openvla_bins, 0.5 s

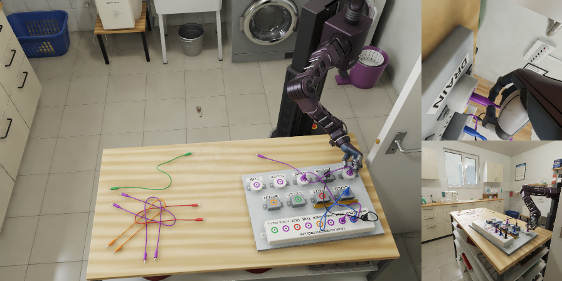R 587 128 1593, -22 94 -27, 96 15 -23, 0, tips 13 30 89, 18 45 91, 6 37 56, -8 34 49, -18 34 44. Base. Camera 1427, -3 -61 -79

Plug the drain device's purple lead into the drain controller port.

134 109 134 128 128 128 41 128 125 128 128 132 129 128 128 130 128 128 129 128 128 129 128 128 128
